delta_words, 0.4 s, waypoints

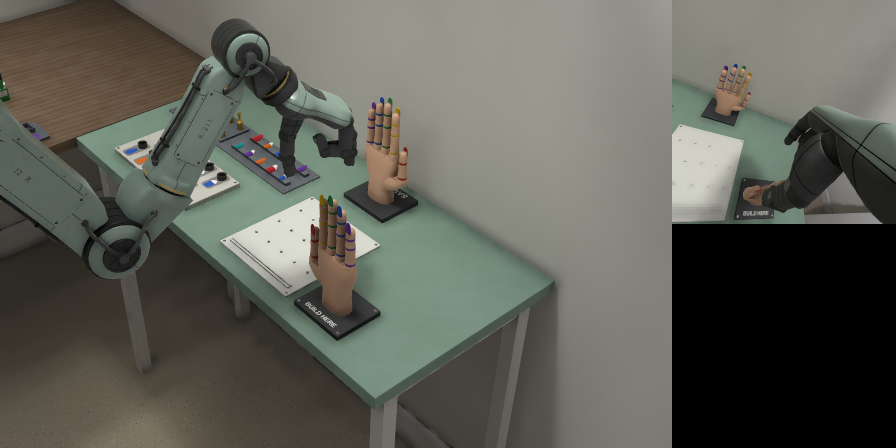R -25 802 1228, 0 100 -1, 95 0 31, 55, tips 20 6 149, 20 107 150, 8 52 90, -13 49 80. Base. Camera 1066, 0 60 80, 100 0 0

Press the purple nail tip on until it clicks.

R left 15 up 15 away 44 tipaway 0 open 13t500491500i500508500m500500501r500500500 B499500501
